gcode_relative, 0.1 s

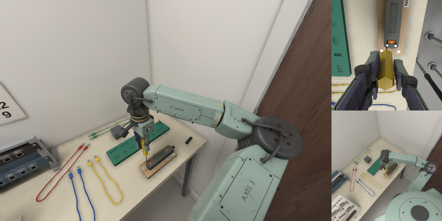R 584 -43 162, 0 0 -100, -89 -46 0, 20. Base. Camera 240 -27 566, 79 -25 -57, -30 -95 0

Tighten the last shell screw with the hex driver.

G91 G1 X0.2 Y0.3 Z-0.8 A0.0 B0.0 C11.8 S0.0
